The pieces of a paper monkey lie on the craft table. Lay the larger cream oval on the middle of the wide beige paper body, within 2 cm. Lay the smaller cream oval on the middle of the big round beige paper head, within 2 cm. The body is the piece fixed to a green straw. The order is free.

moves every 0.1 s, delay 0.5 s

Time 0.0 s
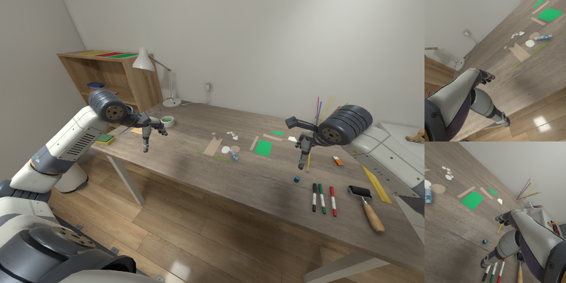C539 R580593351500600500539500592096t515488623i521606624m504606625r487607622l472604602e618575266 L440592371500600500461500408096t515512623i521394624m504394625r487393622l472396602e377584301

hold
Rt507504501i500503499m500501500
Rt537527501i501509496m500509499r500504499
Rt558557487i503525486m500522495r499513495l497504497
Rt549581466i505530479m500538483r497528485l494509493
Rt509586453i504527478m500535479r496530480l490516486
Rt485560464r496521484l491516485
Ri501505495l495508492
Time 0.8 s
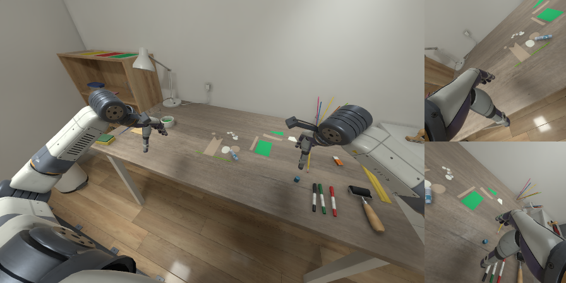C539 R580593351500600500539500592096t517489623i521606624m504606625r487607622l472604602e618575266 L440592371500600500461500408096t515512623i521394624m504394625r487393622l472396602e377584301

Rt490509494i499500500m501500500r499502498l498502497
Rt496494505i493477517m500474518r500489509l499499501
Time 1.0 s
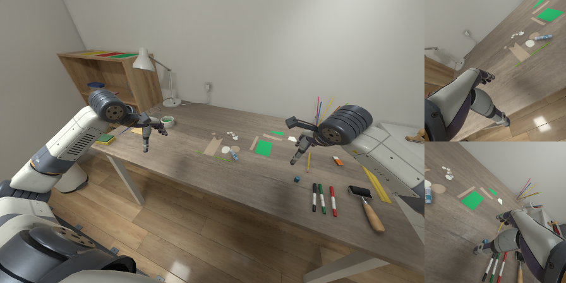C539 R580593351500600500539500592088t553513623i522616620m504617624r487612620l471605602e618575266 L440592371500600500461500408096t515512623i521394624m504394625r487393622l472396602e377584301

Rt492479512i490443525m500427519r502450521l502477512
Rt483465512i494422518m501401483r506410498l510438506
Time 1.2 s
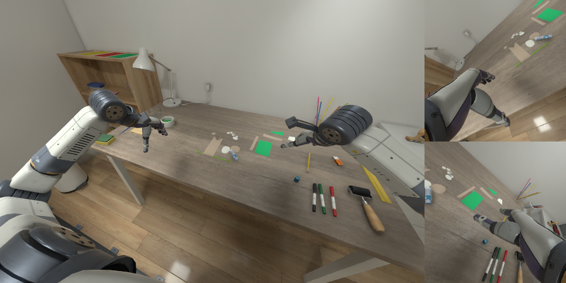C539 R580593351500600500539500592053t579571594i525635607m504645611r485634608l466611597e618575266 L440592371500600500461500408096t515512623i521394624m504394625r487393622l472396602e377584301

Rt471457501i498440504m502425453r507416459l515426476
Rt473465494i500472497m502468455r505453450l511450456
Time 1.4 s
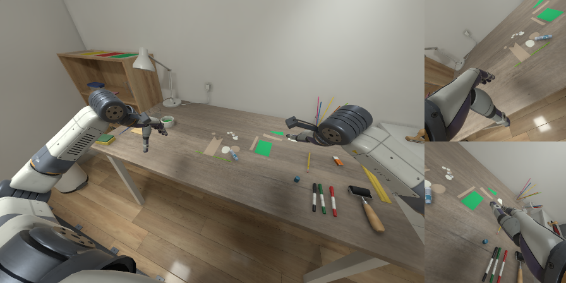C539 R580593351500600500539500592031t563599577i526639603m504652604r483642600l462619590e618575266 L440592371500600500461500408096t515512623i521394624m504394625r487393622l472396602e377584301

Rt480478493
Rt491492495i500498499m500499494l503499486
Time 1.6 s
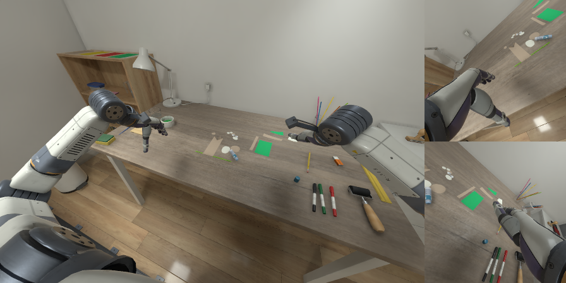C539 R580593351500600500539500592023t559600577i523632609m504645610r483640603l462618592e618575266 L440592371500600500461500408096t515512623i521394624m504394625r487393622l472396602e377584301

Rt494497496r500500495l501500496
Rm500500499 Lt507496501i500497499m500499500
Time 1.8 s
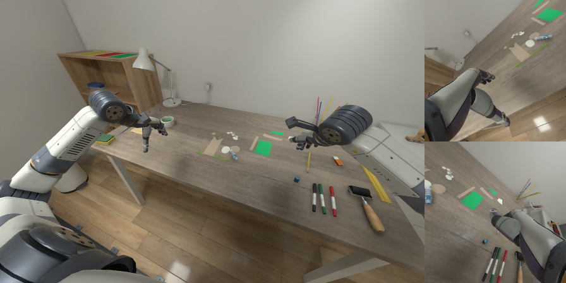C539 R580593351500600500539500592000t550581588i516582629m504576620r485587620l466589605e618575266 L440592371500600500461500408096t515512623i521394624m504394625r487393622l472396602e377584301

Rt499499498 Lt537474501i501491496m500491499r500496499
Rt499500499 Lt557443487i503475486m500478495r499487495l497496497
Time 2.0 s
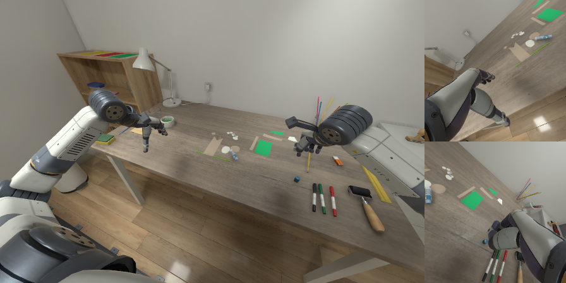C539 R580593351500600500539500592000t532555585i517551625m506544580r490541578l475540575e618575266 L440592371500600500461500408096t515512623i521394624m504394625r487393622l472396602e377584301

Ri500502501 Lt549419467i505470479m500461483r497472485l494491493
Ri500502501 Lt509413453i504473478m500465479r496470480l490484486
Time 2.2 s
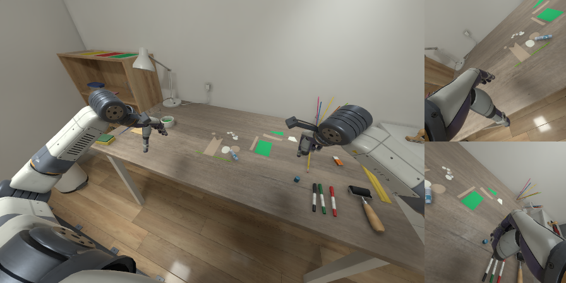C539 R580593351500600500539500592000t523545583i517550625m506544575r490540570l477539561e618575266 L440592371500600500461500408096t515512623i521394624m504394625r487393622l472396602e377584301

Lt485440464r496480484l491484485
Li501495495m500492492r498491492l495492492
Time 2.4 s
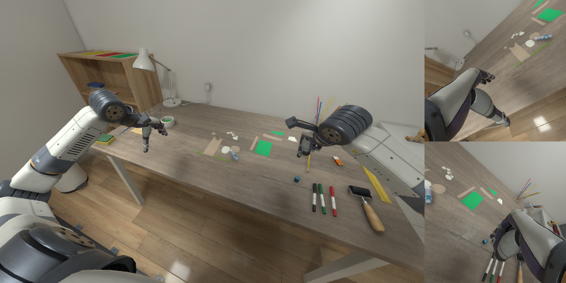C539 R580593351500600500539500592000t522544582i517547624m506544575r490540567l478539560e618575266 L440592371500600500461500408096t517511623i521394624m504394625r487393622l472396602e377584301

Lt488491496i499500500m500499499l498498497
Lt495506506i493523517m500522516r500511509l499501501
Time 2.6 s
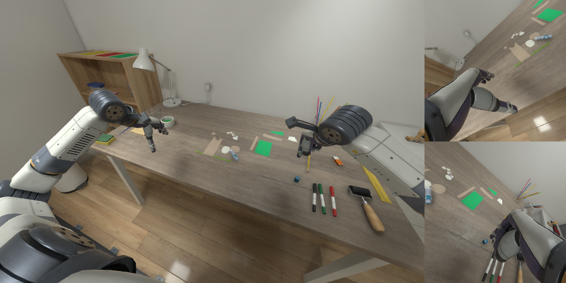C539 R580593351500600500539500592000t521543581i518546624m506544574r490540567l478539560e618575266 L440592371500600500461500408088t553487623i522384620m504383624r487388620l471395602e377584301

Lt492521512i490557525m500576519r502554521l502523513
Lt483535510i494578518m502601483r506592497l510562506
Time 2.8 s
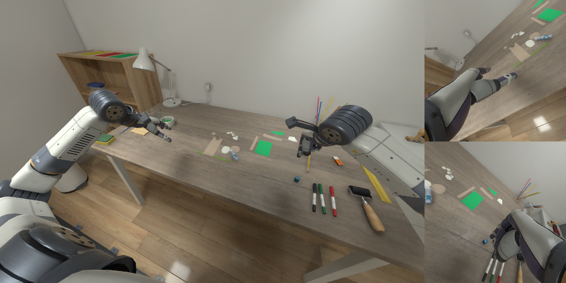C539 R580593351500600500539500592000t521544581i518548625m506544574r490540567l478539560e618575266 L440592371500600500461500408043t575416586i526363605m504352607r484362604l465385595e377584301

Lt472543500i498560504m502577454r507584457l515575477
Lt474534493m503531455r504545448l511550456
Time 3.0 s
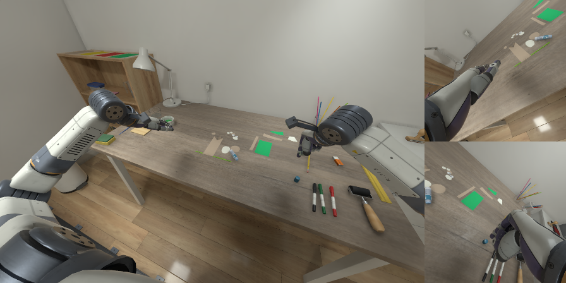C539 R580593351500600500539500592000t521544581i518548625m506544574r490540567l478539560e618575266 L440592371500600500461500408031t563401577i526361603m504348603r483358600l462380590e377584301

Lt483522496i500509498
Lt491511497i500504499m500501494l503501485
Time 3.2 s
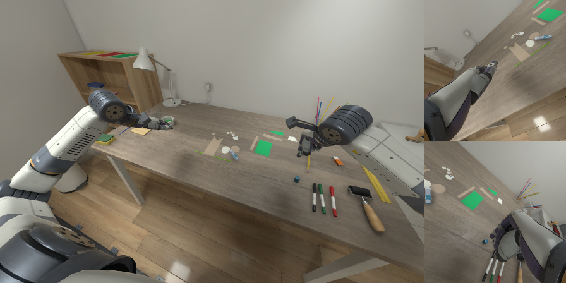C539 R580593351500600500539500592000t521544581i518548625m506544574r490540567l478539560e618575266 L440592371500600500461500408025t558400578i523368609m504353609r483360603l462382592e377584301

Lt496503497r500499497l501500495
Lt497502498i501504499 B500505500
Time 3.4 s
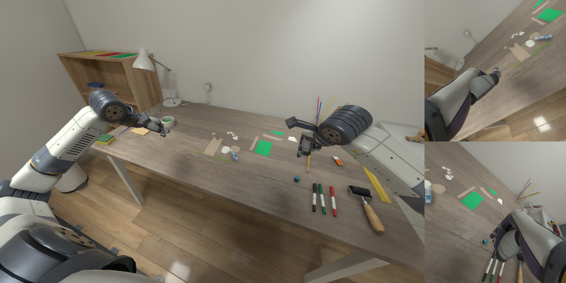C539 R580593351500600500539500592000t521544581i518548625m506544574r490540567l478539560e618575266 L440592371500600500461500408000t549419588i516418629m503425620r486416619l466411605e377584301

B500518500
B500534500
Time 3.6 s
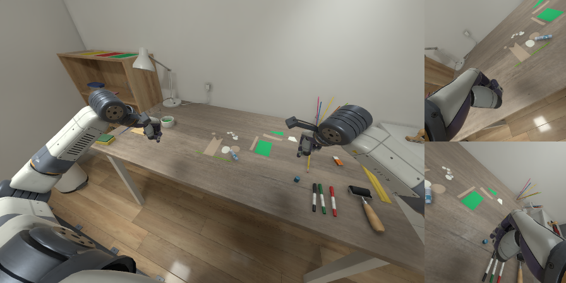C539 R580593351500600500539500592000t521544581i518548625m506544574r490540567l478539560e618575266 L440592371500600500461500408000t531445585i516446626m506456580r490460576l475461575e377584301

B500543500
B500540500
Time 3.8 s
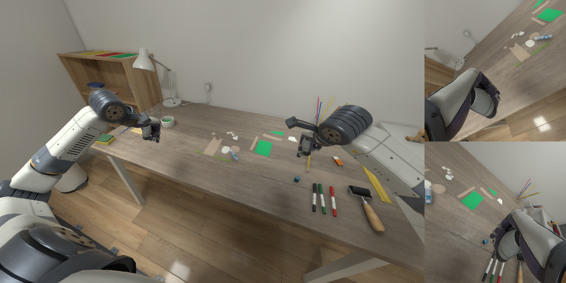C539 R580593351500600500539500592000t521544581i518548625m506544574r490540567l478539560e618575266 L440592371500600500461500408000t524453583i516448626m506456575r490460568l477461562e377584301

B500529500
B500512500
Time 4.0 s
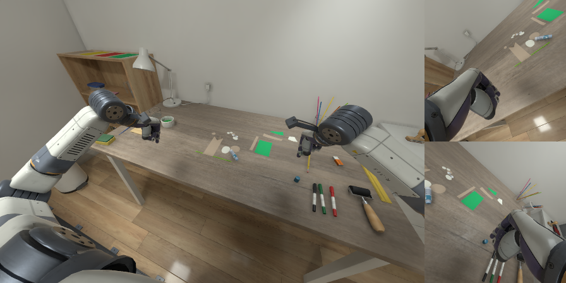C539 R580593351500600500539500592000t521544581i518548625m506544574r490540567l478539560e618575267 L440591371500600500461500408000t522454581i517450625m506457574r490460566l478462560e376584301

hold
hold
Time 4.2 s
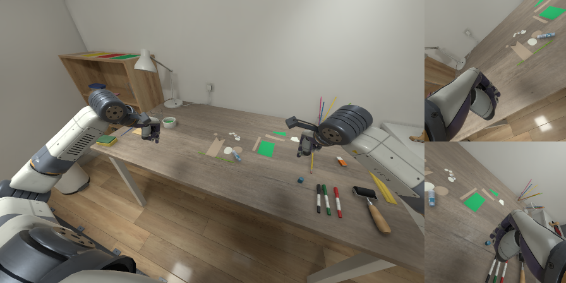C539 R579593351499600500539500592000t521544581i518548625m506544574r490540567l478539560e617575267 L440591371499600500462500408000t521455581i517451625m506457574r490459566l478462559e375584301

hold
hold
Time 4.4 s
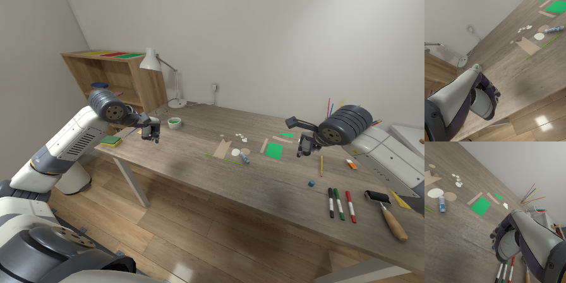C539 R580593351500600500539500592000t521544581i518548625m506544574r490540567l478539560e620575266 L440592371500600500462500408000t521455581i517452625m506457574r490459566l478462559e378584300

hold
hold
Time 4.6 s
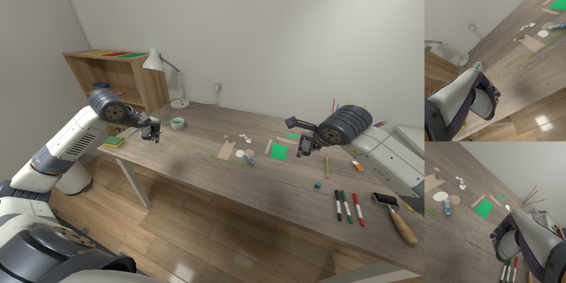C539 R580593351500600500539500592000t521544581i518548625m506544574r490540567l478539560e619575266 L440592371501600500461500408000t521455581i517452625m506457574r490459566l478462559e378584300

hold
hold
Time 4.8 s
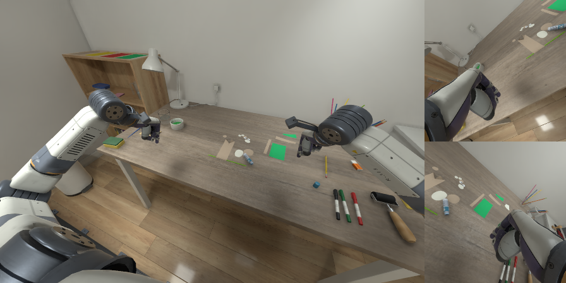C539 R580593351500600500539500592000t521544581i518548625m506544574r490540567l478539560e618575267 L440591371500600500461500408000t521455581i517452625m506457574r490459566l478462559e376584301

hold
R492504508501499500500 L511504506501504499500
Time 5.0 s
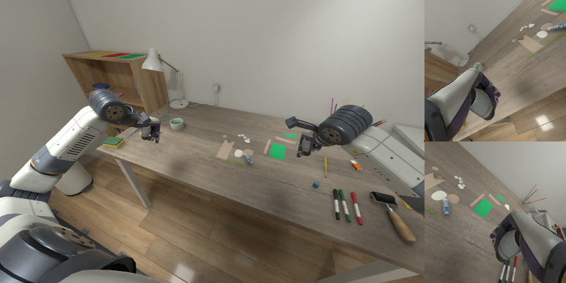C539 R580593351500600500539500592000t521544581i518548625m506544574r490540567l478539560e619575266 L440592371500600500461500408000t521455581i517452625m506457574r490459566l478462559e377584301

R484508516502497500500 L524508512503509497500
R475513524502496499500 L535513519504513495500
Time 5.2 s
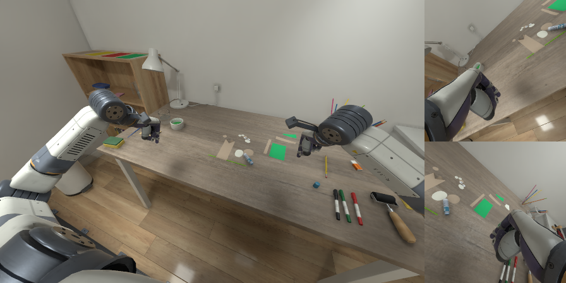C539 R580593351500600500539500592000t521544581i518548625m506544574r490540567l478539560e618575266 L440592371500600500461500408000t521455581i517452625m506457574r490459566l478462559e377584301

R471515529503496499500 L542516522505515494500e522520520
R467516531503495499500 L546518524505516494500e529527523
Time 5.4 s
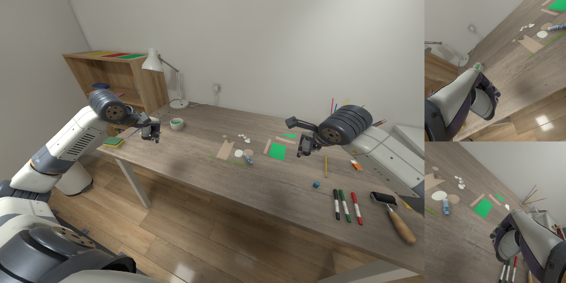C539 R580593351500600500539500592000t521544581i518548625m506544574r490540567l478539560e618575267 L440592371500600500461500408000t521455581i517452625m506457574r490459566l478462559e377584301

R468516531503495499500 L547518524505517494500
R468516531503495499500 L547517524506517493500
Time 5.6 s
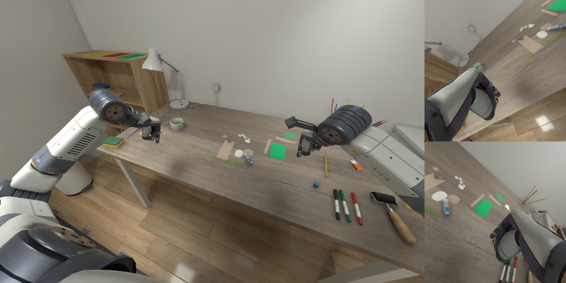C539 R579594352500600501538499592000t521544581i518548625m506544574r490540567l478539560e618575268 L442592372501600500460501408000t521455581i517452625m506457574r490459566l478462559e377584302

R467515531504495500500 L547517524506517493500
R468515531504495500500e472506519 L546517524506517493500
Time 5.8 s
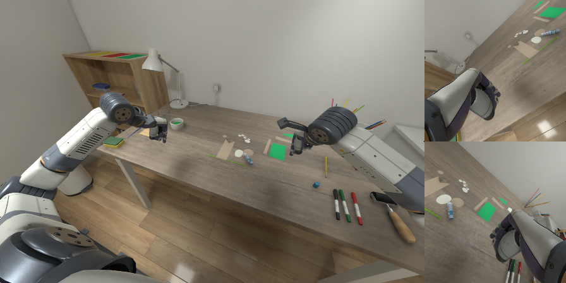C539 R574596356500600502536498593000t521544581i518548625m506544574r490540567l478539560e615576271 L448594375504600503452504412000t521455581i517452625m506457574r490459566l478462559e379585304

R468516531504495499500e473501518 L546517524506517494500
R469518531504494499500e476488519 L546519524505517494500
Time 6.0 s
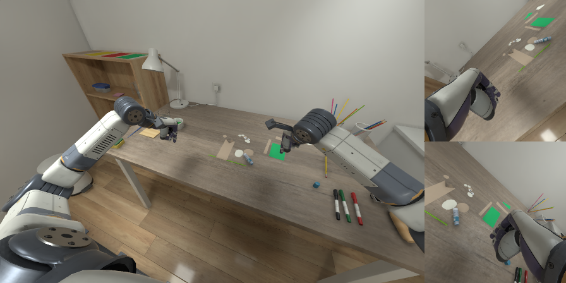C539 R568599363501600504532496595000t521544581i518548625m506544574r490540567l478539560e610577276 L458598380508600505442509419000t521455581i517452625m506457574r490459566l478462559e386590309

R471520531504495499500e476486518 L546521524505517493500
R475525530504495500500 L543525523506517493500
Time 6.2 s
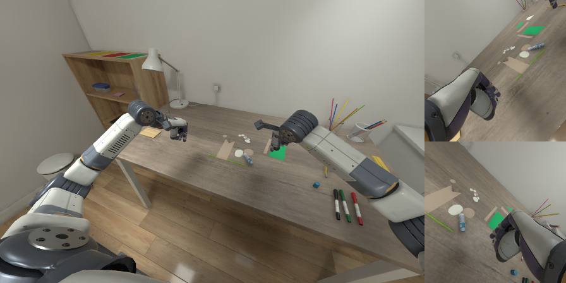C539 R559603371502600506528494596000t521544581i518548625m506544574r490540567l478539560e601578283 L471602386515599508431516429000t521455581i517452625m506457574r490459566l478462559e396597316

R478530528503495500500 L539530522506516494500
R484532524503495500500 L532534519505515494500
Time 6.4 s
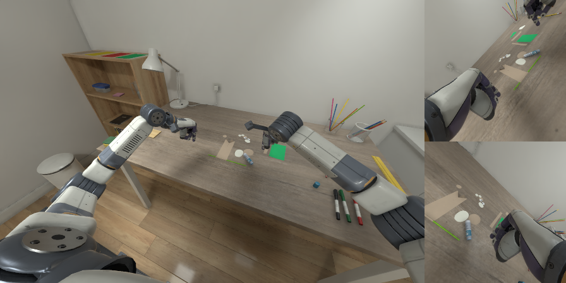C539 R554606376502600508526492596000t521544581i518548625m506544574r490540567l478539560e599579285 L478605390519598509426520436000t521455581i517452625m506457574r490459566l478462559e400599318

R490530520503496499500 L524533514504513495500
R496523514503497500500 L515526509504510496500
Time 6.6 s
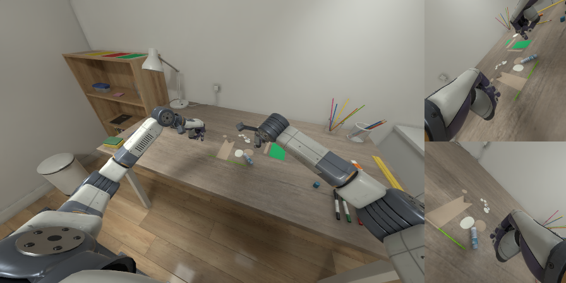C539 R548609383502599510521489597000t521544581i518548625m506544574r490540567l478539560e593577289 L487608395524597510420526446000t521455581i517452625m506457574r490459566l478462559e408602322

R497516508502498500500 L510517506503506497500
R500508503 L504509503502503499500
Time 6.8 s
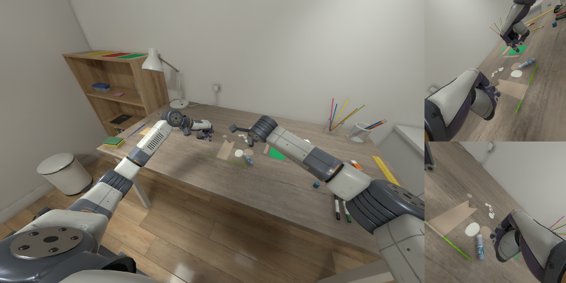C539 R543614389502599513518487598000t521544581i518548625m506544574r490540567l478539560e588576292 L497613400530595510415531458000t521455581i517452625m506457574r490459566l478462559e417604325

L501503501
hold
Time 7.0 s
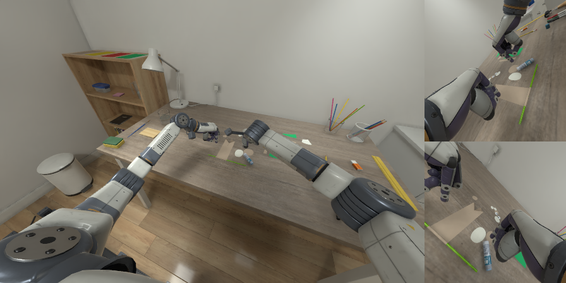C539 R539621394502599514514486598000t521544581i518548625m506544574r490540567l478539560e582578294 L504620404535593510412536468000t521455581i517452625m506457574r490459566l478462559e425606327

R500500500
hold
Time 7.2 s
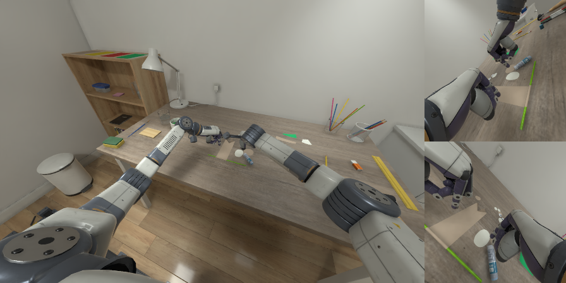C539 R538626398502599516512484598000t521544581i518548625m506544574r490540567l478539560e578580295 L508626406538592509411539476000t521455581i517452625m506457574r490459566l478462559e430607328

R500503500 L500503500
R500507499 L501507500
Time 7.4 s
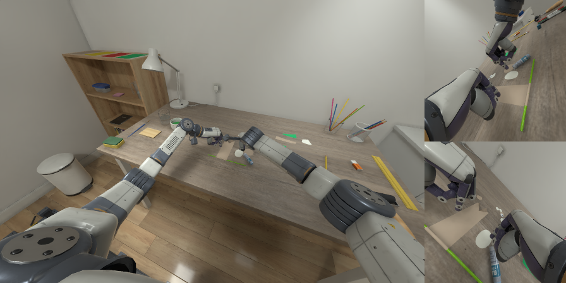C539 R537628399502599517511483598000t521544581i518548625m506544574r490540566l478539560e577581295 L509628406540591509411541479000t521455581i517452625m506457574r490459566l478462559e432607328

R500511498 L501510500
R500513499 L501511500
R500512499 L501511500
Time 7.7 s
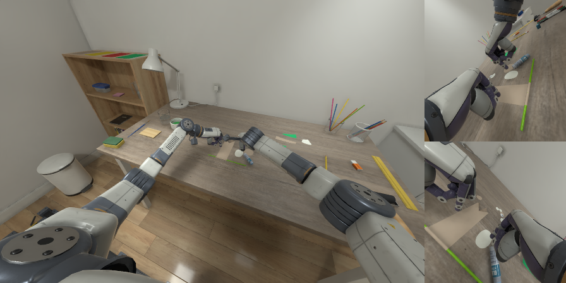C539 R538628399502599517511483598000t521544581i518548625m506544574r490540567l478539560e577581295 L509628406539591510411541479000t521455581i517452625m506457574r490459566l478462559e432607328

R500510499 L501509500
R500507500 L500506500
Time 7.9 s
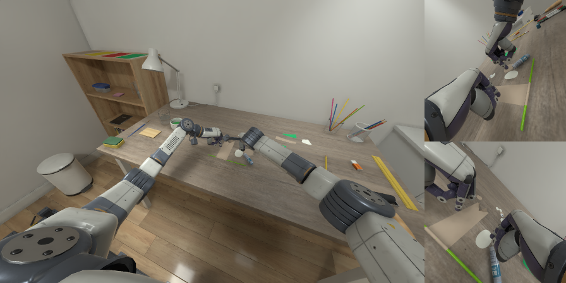C539 R538628399502599517511483598000t521544581i518548625m506544574r490540566l478539560e577581295 L509629406539591510411540479000t521455581i517452625m506457574r490459566l478462559e433607328

R500504500 L500503500
L500502500
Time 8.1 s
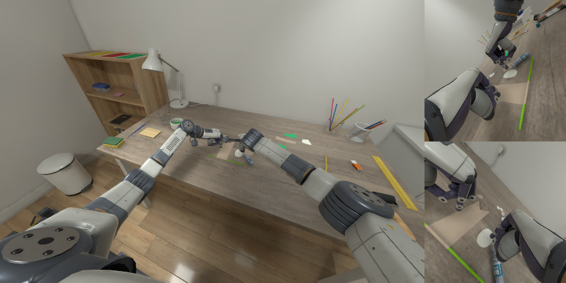C539 R537631398502599517511483598000t521544581i518548625m506544574r490540566l478539560e577582295 L509631406539591510411541479000t521455581i517452625m506457574r490459566l478462559e433608328

R500501499
R500502500 L500501499
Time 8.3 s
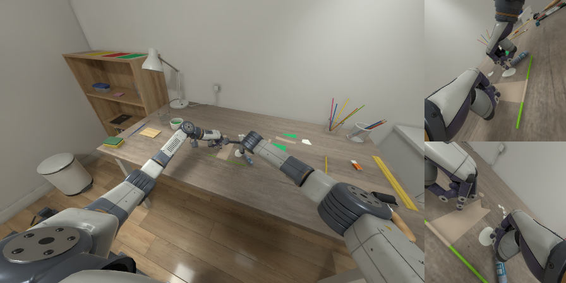C539 R537633398502599517511483598000t521544581i518548625m506544574r490540567l478539560e577583295 L510633406539591510411541479000t521455581i517452625m506457574r490459566l478462559e433608327

R500502500 L501501500
L500501500
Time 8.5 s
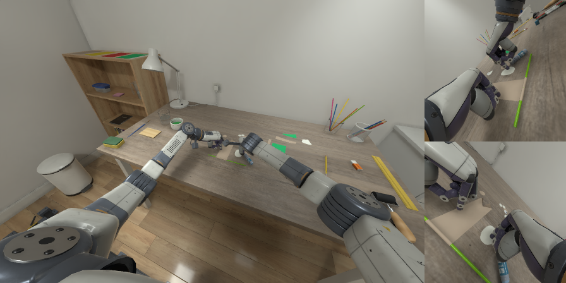C539 R538634398502599517511483598000t521544581i518548625m506544574r490540566l478539560e577584294 L510634406539591510411541479000t521455581i517452625m506457574r490459566l478462559e434609327

hold
L500501500
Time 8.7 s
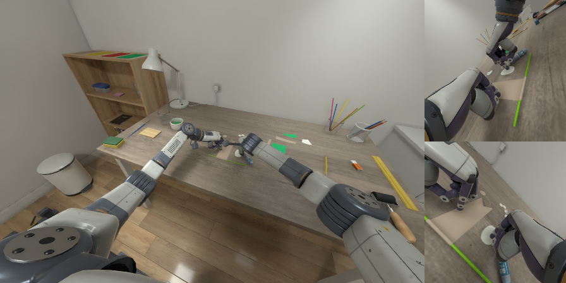C539 R537635398502599517511483598000t521544581i518548625m506544574r490540566l478539560e577584294 L510635406539591510411541479000t521455581i517452625m506457574r490459566l478462559e434609327

Ri499500500
hold
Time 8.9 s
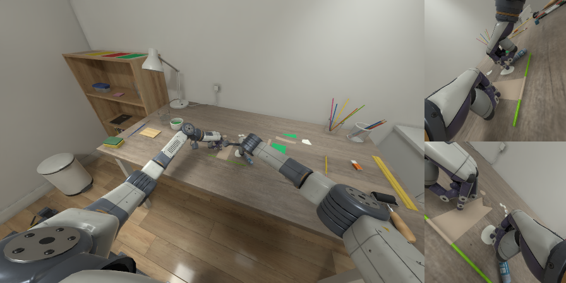C539 R537635398502598517511483598000t521544581i518548625m506544574r490540566l478539560e577584294 L510635406539591510411541479000t521455581i517452625m506457574r490459566l478462559e434609327

hold
hold
hold
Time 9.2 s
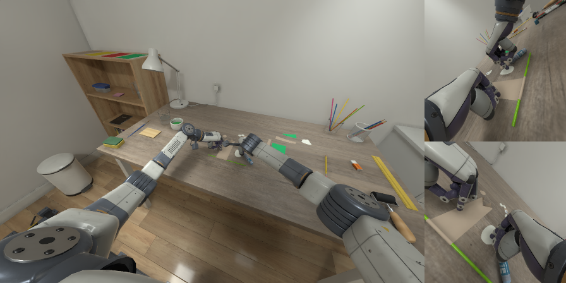C539 R537635398502598517511483598000t521544581i517548625m506544574r490540566l478539560e577584294 L510635406539591510411541479000t521455581i517452625m506457574r490459566l478462559e434609327

L500501500
R501502500 L500502500i500501500
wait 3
R498502502502498501500 L501502501
R494501504505495502500 L501503501
R490502506507493504500
R488502508509491505500 Li500501500
R488502509509491504500
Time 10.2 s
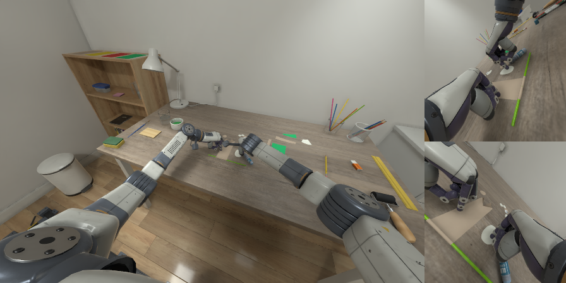C539 R537635398502598517511483598000t521544581i517548625m506544574r490540567l478539560e577584294 L510635406539591510411541479000t521455581i517451625m506457574r490459566l478462559e434609327

R488501509507493503500 Li499501500
R486501508504496502500
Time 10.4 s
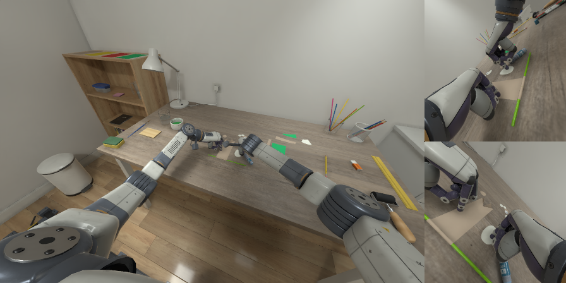C539 R537635399501598519510481598000t521544581i517547624m506544574r490540566l478539560e577584294 L510635407540591510411541479000t521455581i517452625m506457574r490459566l478462559e434609327

R484501507e487497505
R483501505i500501500e487492506
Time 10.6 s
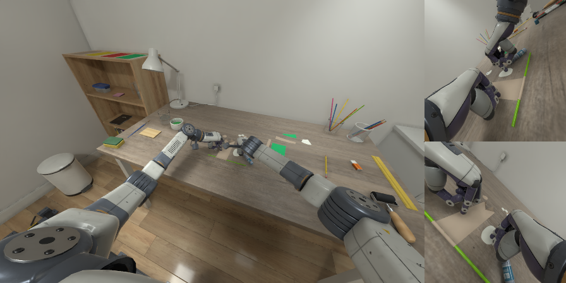C539 R534635400497597524505476597000t521544581i517547624m506544574r490540567l478539560e577585294 L510635407540591510411541479000t521455581i517452624m506457574r490459566l478462559e434609327

R483501504e488489506
R485501502e490491505 Li500501500
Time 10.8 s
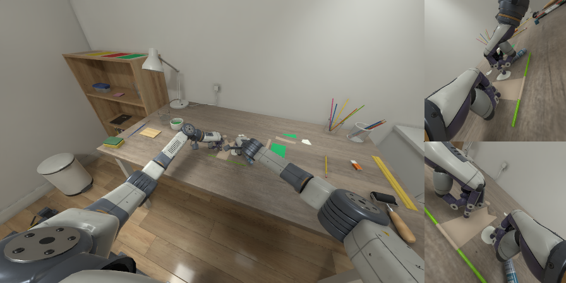C539 R531635402492595531499469595000t521544581i517547624m506544574r490540567l478539560e577587293 L510635407540591510411541479000t521456581i517453624m506457574r490459566l478462559e434609327

R487501501i499503501e492493504
R489501501i499503501
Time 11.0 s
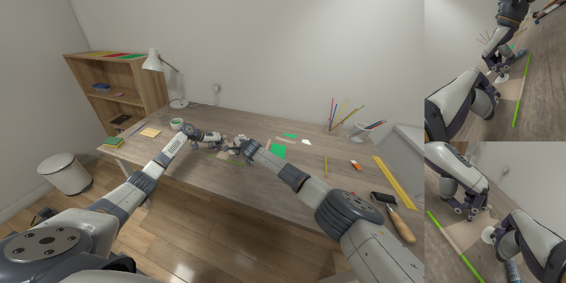C539 R529635404491594532498468595000t521544581i517548624m506544574r490540566l478539560e576587294 L510635407540591510411541479000t521456581i517453624m506457574r490459566l478462559e434609327

R492501501i499503501 Li499500500
R495501501i499503501
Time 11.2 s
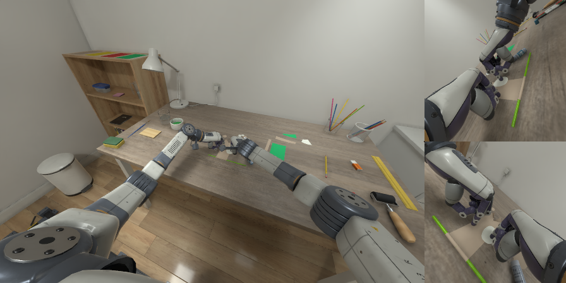C539 R525635404491594532498467595000t521544581i517547624m506544574r490540566l478539560e573586295 L510635407540591510411541479000t521456581i517453624m506457574r490459566l478462559e434609327

Li499499500
hold
